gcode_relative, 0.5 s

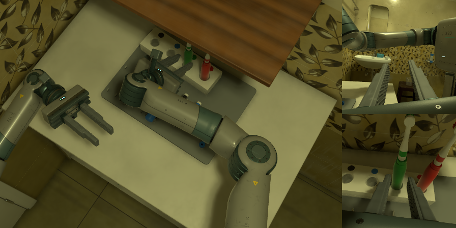R 827 -173 936, 61 -49 -63, -62 -78 0, 34. L 572 43 1030, -64 -74 19, -70 67 25, 40. Base. Camera 234 -137 2109, 34 0 -94, -1 -100 0

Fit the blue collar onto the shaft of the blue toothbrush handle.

T1 G91 G1 X-44.8 Y-7.5 Z15.7 A0.9 B3.4 C10.1 S33.7
T2 G91 G1 X21.3 Y-26.4 Z-24.7 A14.0 B-2.5 C13.0 S39.7
